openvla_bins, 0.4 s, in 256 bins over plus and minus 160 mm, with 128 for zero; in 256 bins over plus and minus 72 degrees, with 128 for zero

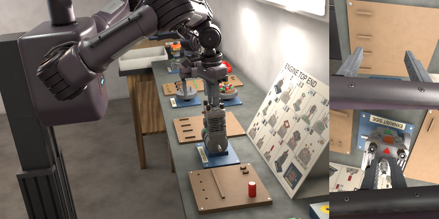R 158 -29 1202, 11 92 38, -40 -31 86, 18. L 122 -63 1456, 11 92 37, 99 -13 4, 69. Base. Camera 630, -11 -92 -38

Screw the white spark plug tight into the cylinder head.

128 128 128 128 128 128 77 128 128 128 128 128 128 161 128 128 128
